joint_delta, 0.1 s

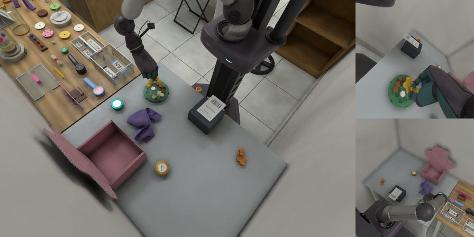R joints 65 53 43 103 1 55 -120, 411 -119 101, 0 3 -100, 1 100 3, 3, tips 16 34 124, 16 58 126, 6 45 62, -10 43 56, -22 42 51. Torso joints 723. Base. Camera 723 353 823, -32 -30 -90, -74 67 4

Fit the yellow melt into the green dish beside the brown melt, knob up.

R482544482453466529470497t501515495i503486495m500500500r500500500l500500500
